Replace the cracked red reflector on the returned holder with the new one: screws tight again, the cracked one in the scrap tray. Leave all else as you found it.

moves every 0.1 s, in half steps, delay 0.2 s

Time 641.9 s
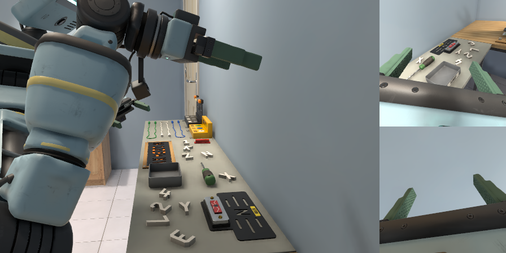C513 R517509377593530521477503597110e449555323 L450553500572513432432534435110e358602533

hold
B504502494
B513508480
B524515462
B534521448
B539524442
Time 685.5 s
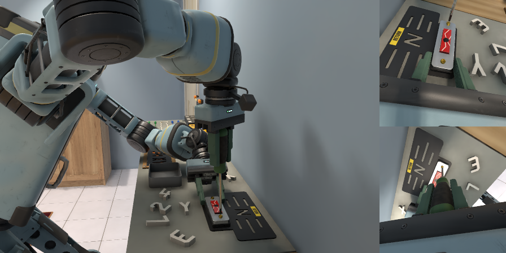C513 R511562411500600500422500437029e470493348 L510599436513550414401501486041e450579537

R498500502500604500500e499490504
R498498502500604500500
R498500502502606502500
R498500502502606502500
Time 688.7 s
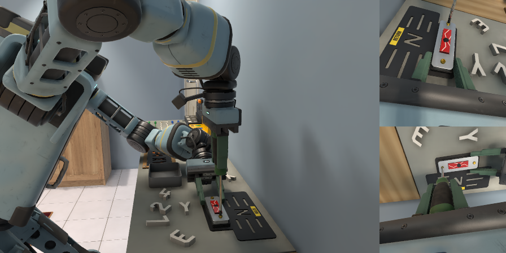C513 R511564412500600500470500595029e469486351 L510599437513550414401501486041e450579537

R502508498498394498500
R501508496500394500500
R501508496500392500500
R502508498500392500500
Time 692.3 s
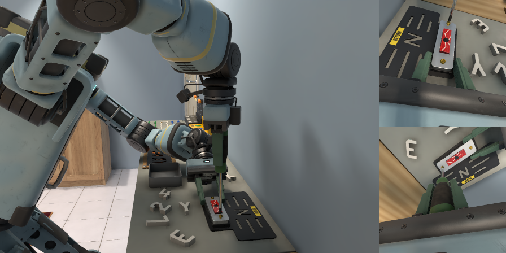C513 R511562412500600500535500594029e468481354 L510599436513550414401501486041e450579537

R502500500500604502500e497478519
R502500500500596502500
R502510500500560500500
R500518500e508508499
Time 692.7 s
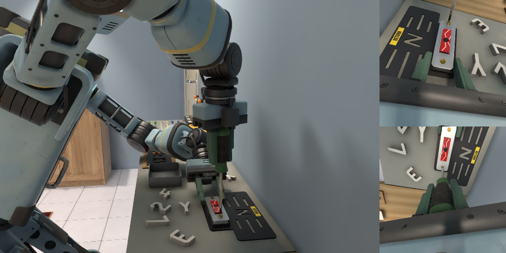C513 R511562412500600500591500541029e467475358 L510599436513550414401501486041e450579537

R500514500500502500500
hold
hold
hold
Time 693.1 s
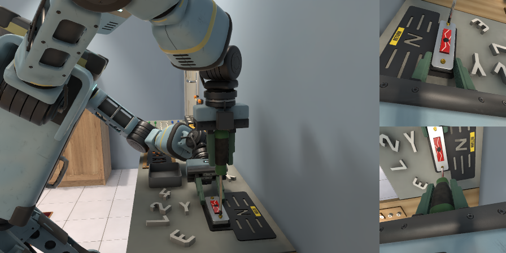C513 R512564412500600499599500515029e468475359 L510599437513550414401501486041e450579537

R500508500502456500500
R498508498500414500500
R498506498500398500500
R498506498500396500500
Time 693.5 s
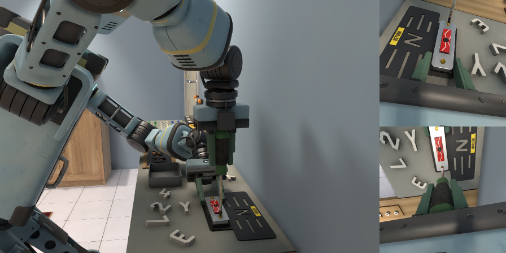C513 R512564412500600499596500527029e468476358 L510599437513550414401501486041e450579537

R498504498500396498500e504532479
R498504498500396498500
R497504496500396500500
R499504496500396500500
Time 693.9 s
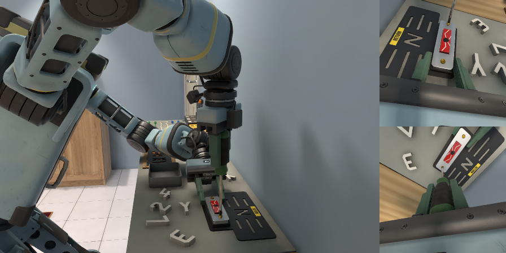C513 R511564412500600499550500586029e469481354 L510599437513550414401501486041e450579537

R499504496498396500500
R500504498498396498500e504524487
R499504496498396498500
R499504496500396500500
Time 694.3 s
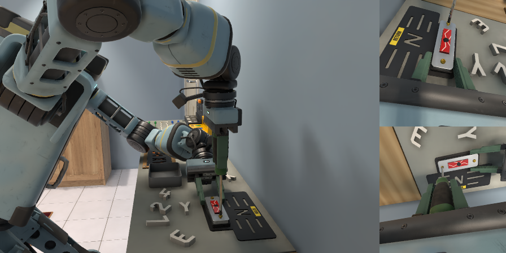C513 R511564412500600500475500597029e469485351 L510599437513550414401501486041e450579537

R501504496498396500500
R501504496498396500500
R502504498498396500500e502518489
R502504498498396498500
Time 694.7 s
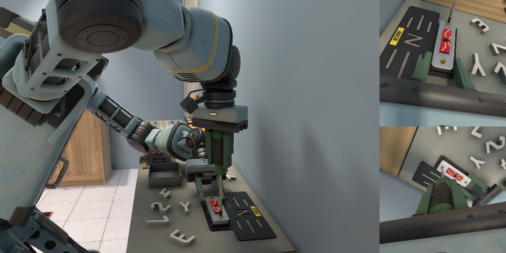C513 R511564411500600500414500552029e469489349 L510599437513550414401501486041e450579537

R502504498498396498500
R502504498498396500500
R504502497498396500500e503514495
R502504498498398500500
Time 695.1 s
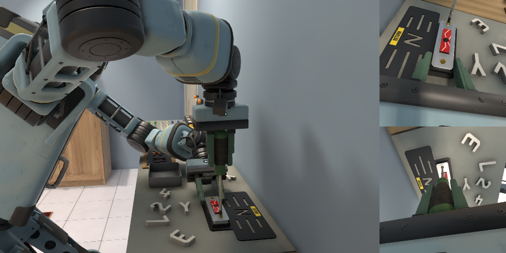C513 R511564411500600500403500477029e470492348 L510599437513550414401501486041e450579537

R502502500500398498500
R502502500500396498500
R502502500498396498500e504512497
R502502500498404498500
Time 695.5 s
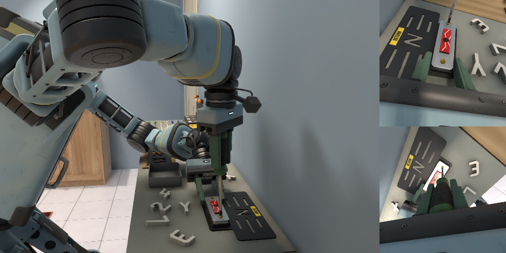C513 R512564411500600500446500416029e470495347 L510599437513550414401501486041e450579537

R502496500498440500500
R502488500
hold
hold
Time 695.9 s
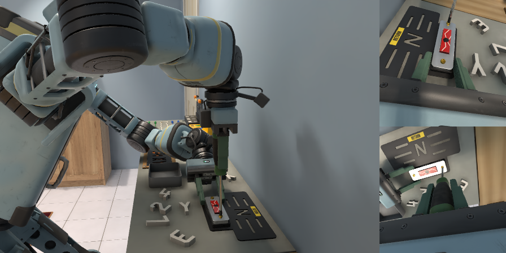C513 R512563411500600500508500400029e471496347 L510599436513550414401501486041e450579537

hold
R498496502502546500500
R497494505502592500500e498494500
R497492507500606502500
